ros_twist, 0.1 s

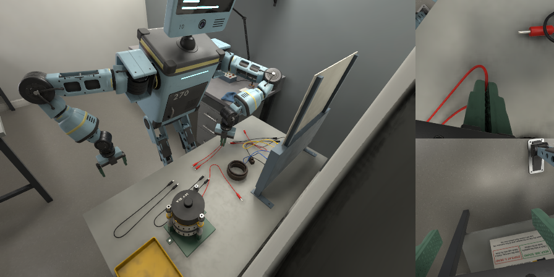R 30 -447 716, -1 2 -100, 0 100 2, 110. L 322 88 802, -1 -1 -100, 86 51 -1, 3. Base. Camera 811 -597 1563, -50 56 -66, 69 72 9

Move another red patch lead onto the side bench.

right_twist: {linear: {x: 0.000, y: 0.000, z: 0.000}, angular: {x: 0.00, y: 0.00, z: 0.00}}
right_gripper: {position: 0.110}
left_twist: {linear: {x: 0.007, y: 0.042, z: -0.084}, angular: {x: 0.00, y: 0.00, z: 0.00}}
left_gripper: {position: 0.000}
cmd_vel: {linear: {x: 0.000, y: 0.000}, angular: {z: 0.00}}
